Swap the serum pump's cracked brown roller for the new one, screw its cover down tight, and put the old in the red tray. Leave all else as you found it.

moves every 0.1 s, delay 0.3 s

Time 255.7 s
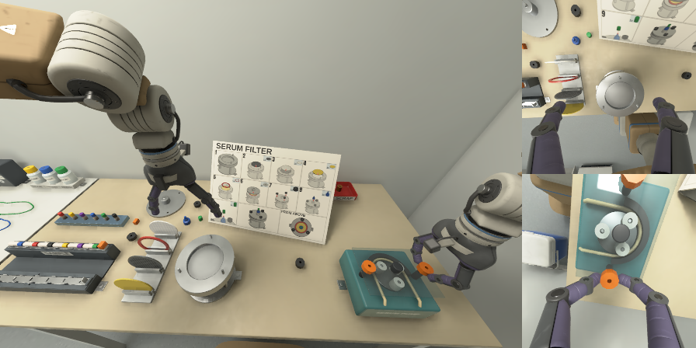C539 R597605293500600500487500599024t500480645i500521646e632520256 L456580313500600500600500496126t500575646i500426647e410497285

R498465478e500480479
R498471476e502488480
R498478479e501491484
R498485484e500492489
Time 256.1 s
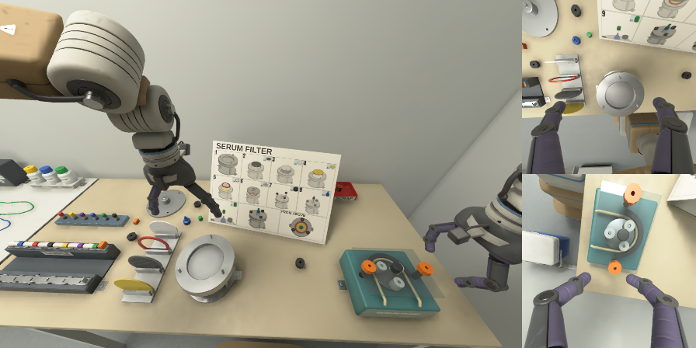C539 R597591288500600501487499599059t500462646i500537647e632512250 L456580313500600500600500496126t500575646i500426647e410497285

R498490490t500499500i500501500e499494494
hold
R499498498
hold
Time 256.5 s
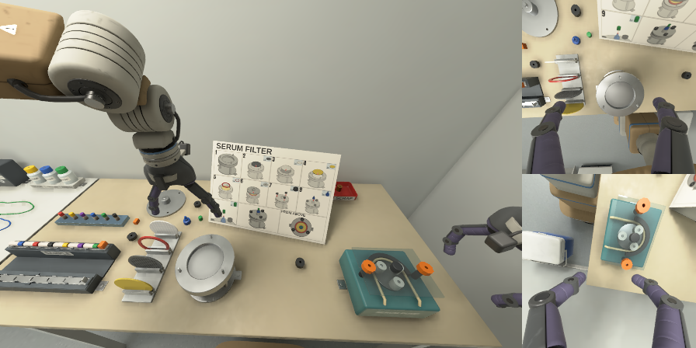C539 R596583281500600500488500599068t500457646i500542647e632508242 L456580313500600500600500496126t500575646i500426647e410497285

hold
hold
hold
hold
